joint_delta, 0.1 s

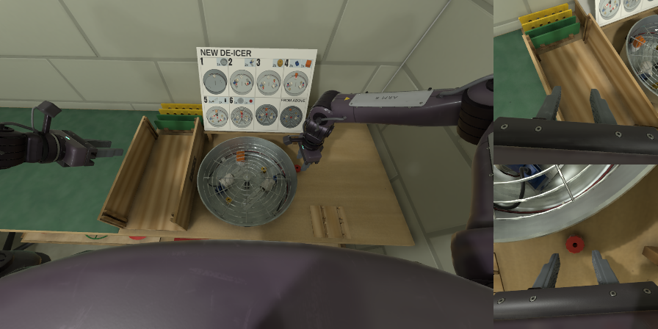R joints 95 32 -127 85 -55 7 -135, 514 -205 58, 0 0 -100, 99 15 0, 48. L joints 39 118 -61 124 -23 16 -97, 425 405 250, 56 -32 -77, -50 -87 0, 43. Torso joints 850. Base. Camera 123 4 685, 51 2 -86, 3 -100 0

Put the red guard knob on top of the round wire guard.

R472482498477517492501500 L500499501499499500500500 B500500500
